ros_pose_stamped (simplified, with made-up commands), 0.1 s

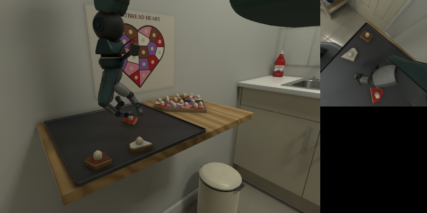R 440 118 59, -15 -58 -80, 20 77 -60, 0, tips 58 27 118, 20 43 118, 5 40 64. Base. Camera 26 406 234, 68 -68 -30, -71 -71 -1
pose: {position: {x: 0.4401, y: 0.1184, z: 0.0591}, orientation: {x: -0.122, y: -0.941, z: 0.314, w: 0.039}}
gripper: {position: 0.0000}
thumb: {thumb_x: 0.0582, thumb_y: 0.0274, thumb_z: 0.1182}
index: {index_x: 0.0200, index_y: 0.0430, index_z: 0.1183}
middle: {middle_x: 0.0051, middle_y: 0.0400, middle_z: 0.0643}
base: {forward: 0.0000, left: 0.0000, turn_left: 0.000}

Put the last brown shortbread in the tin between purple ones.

pose: {position: {x: 0.4205, y: 0.1673, z: 0.0589}, orientation: {x: -0.122, y: -0.941, z: 0.314, w: 0.039}}
thumb: {thumb_x: 0.0581, thumb_y: 0.0274, thumb_z: 0.1182}
index: {index_x: 0.0201, index_y: 0.0429, index_z: 0.1183}
middle: {middle_x: 0.0051, middle_y: 0.0401, middle_z: 0.0643}
base: {forward: 0.0002, left: 0.0000, turn_left: 0.000}
